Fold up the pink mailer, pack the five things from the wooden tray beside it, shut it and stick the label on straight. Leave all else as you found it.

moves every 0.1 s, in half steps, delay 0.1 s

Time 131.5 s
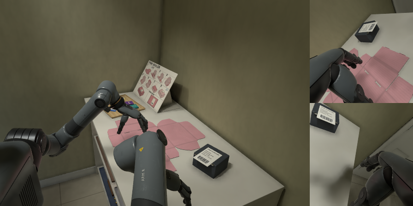C525 R511634368499600500599501515096t517487622i529606624m506607625r482607621e492587274 L477629458500600501401500486096t517513622i529394623m506393625r482393621e391645448

hold
E490502
E467509
E433517
E401525
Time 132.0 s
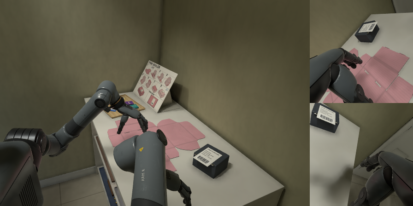C525 R511634368499600500599501515096t517487622i529606624m506607625r482607621e492587274 L477629458500600501401500486096t517513622i529394623m506393625r482393621e391645448

E378531
E369534
E377532
E399526
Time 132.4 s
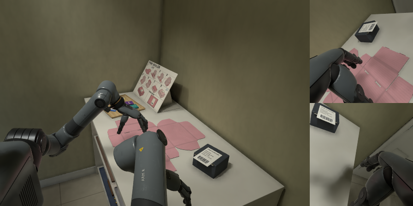C525 R511634368499600500599501515096t517487622i529606624m506607625r482607621e492587274 L477629458500600501401500486096t517513622i529394623m506393625r482393621e391645448

E434517
hold
hold
hold
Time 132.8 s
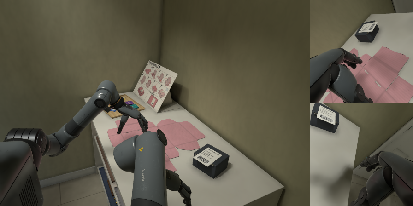C525 R511634368499600500599501515096t517487622i529606624m506607625r482607621e492587274 L477629458500600501401500486096t517513622i529394623m506393625r482393621e391645448

hold
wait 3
R500494500 L500494500
R500484500e500484500 L500484500e500484500
R500470500e500468500 L500470500e498468498
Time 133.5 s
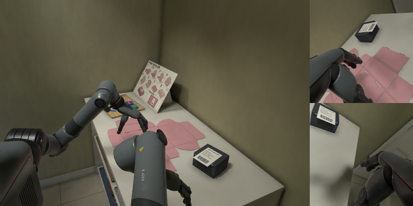C525 R511633368499600500599501515096t517487622i529606624m506607625r482607621e492586275 L477628458500600501401500486096t517513622i529394623m506393625r482393621e391644449

R498458500e500458500 L498458500e498458498
R498450500e500454500 L498450498e502454502
R500448500e500452500 L500448498e505452505
R500452498e500454500 L500450500e503454505
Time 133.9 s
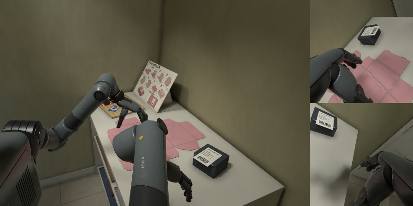C525 R511623368499600500599501515096t517487622i529606624m506607625r482607621e492576275 L477618458500600501401500486096t517513622i529394623m506393625r482393621e391634449

R500458498e500458500 L500456502e502458500
R500460500e500460500 L500460500e500460498
R500458500e500460500 L500460500e498458500
R500458500e500458500 L500460500e498458500
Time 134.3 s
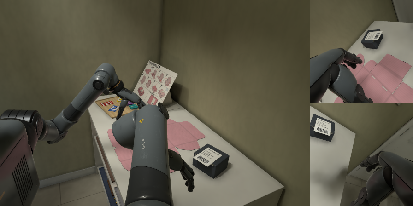C525 R511614368499600500599501515096t517487622i529606624m506607625r482607621e492566275 L477609458500600501401500486096t517513622i529394623m506393625r482393621e392624449

R500458500e500458500 L500458500e500458500
R500460500e500458500 L500460500e500460500
R498464500e500462500 L500464500e498462498
R500472500e500466500 L500472500e493466493
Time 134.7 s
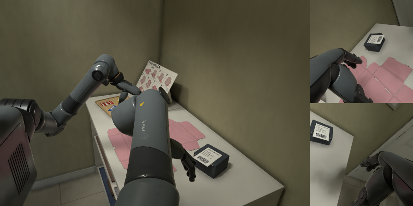C525 R511604368499600500599501515096t517487622i529606624m506607625r482607621e492557275 L477600458500600501401500486096t517513622i529394623m506393625r482393621e391616449

R500486500 L500486498e495480495
hold
hold
hold
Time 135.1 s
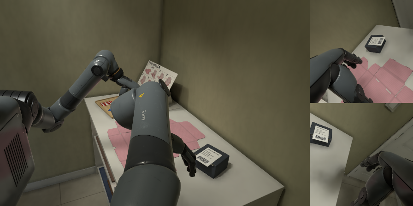C525 R511602368499600499599501515096t517487622i529606623m506607625r482607621e492555275 L477597458500600501401500486096t517513622i529394623m506393625r482393621e391613448

hold
hold
B500500497
L500498500 B499500490
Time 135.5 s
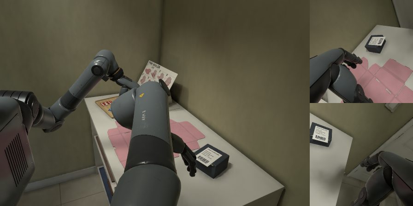C525 R511602368499600500599501515096t517487622i529606623m506607625r482607621e492555274 L477597457500600501401500486096t517513622i529394623m506393625r482393621e391613448

B498500480
B497500471
R500498496 L500498496 B497500463
B496500455
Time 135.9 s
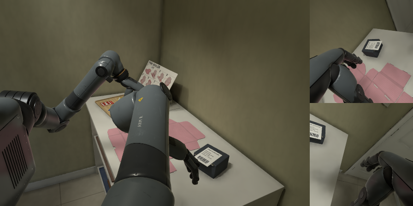C525 R512602358499600499600501507096t517487622i529606623m506607625r482607621e486555266 L486597450500600500400500494096t517513622i529394623m506393625r482393621e399613448

R500500498 B495500447
B495500441
L500498498 B494500436
R500500496 B493500431
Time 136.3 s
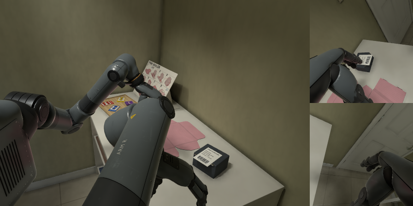C525 R513602336499600500599501489096t517487622i529606623m506607625r482607621e471555250 L502597431500600500401500511096t517513622i529394623m506393625r482393621e417613445

B493500426
B493501422
L500500498 B493501419
B493501418
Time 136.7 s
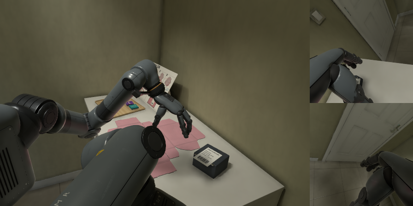C525 R507602307499600500594501466096t517487622i529606623m506607625r482607621e446555234 L519597403500600500406500534096t517513622i529394623m506393625r482393621e439613435

B493501418
B492501419
B492501421
B493501424
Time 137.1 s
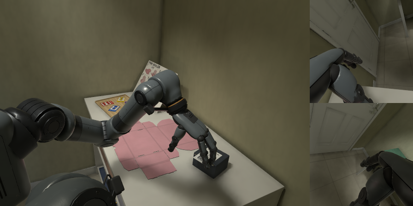C525 R494602279499600500583501444096t517487622i529606623m506607625r482607621e417555223 L529597369500600501417500556096t517513622i529394623m506393625r482393621e459613420

B494501428
B494501432
B494501438
B495500444
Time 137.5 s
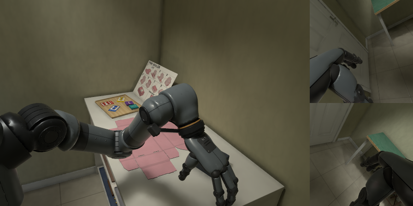C525 R477602259499600500570501428096t517487622i529606623m506607625r482607621e390555220 L531597338500600501431500572096t517513622i529394623m506393625r482393621e473613404

R500498503 B496500452
L500500503 B496500459
B497500467
B498500475
